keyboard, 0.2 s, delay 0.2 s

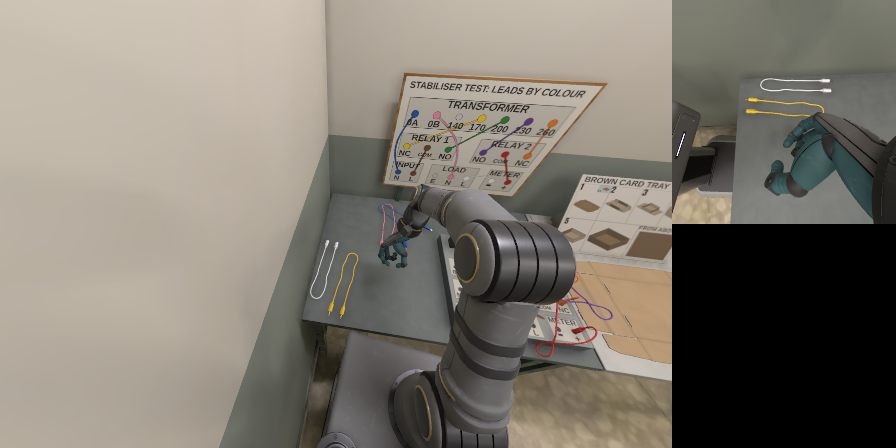R 166 575 316, 12 73 -68, -62 59 52, 13, tips 14 21 90, 14 57 91, 5 37 62. Base. Camera 765, 0 77 64, 100 0 0

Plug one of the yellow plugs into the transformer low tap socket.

> a30 f38 s7 i4 q6 j9
